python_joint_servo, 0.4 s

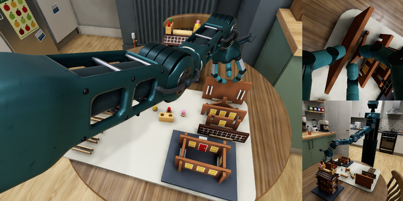R joints 28 57 36 0 -49 151, 643 -355 149, -4 -34 -94, -99 11 0, 26, tips 0 -21 153, 18 10 152, -18 11 152. Torso joints 661. Base. Camera 100 -176 588, 66 15 -74, 17 -98 -5
arm.servo_j([0.491, 0.994, 0.623, -0.009, -0.847, 2.637])
arm.gripper.move(0.026)
arm.move_thumb(0.000, -0.021, 0.153)
arm.move_index(0.018, 0.010, 0.152)
arm.move_middle(-0.018, 0.011, 0.152)
torso.move(0.661)
base.move(0.000, 0.000, 0.000)

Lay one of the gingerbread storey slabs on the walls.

arm.servo_j([0.490, 1.023, 0.484, -0.011, -0.738, 2.640])
arm.gripper.move(0.013)
arm.move_thumb(0.000, -0.014, 0.153)
arm.move_index(0.013, 0.007, 0.153)
arm.move_middle(-0.012, 0.007, 0.153)
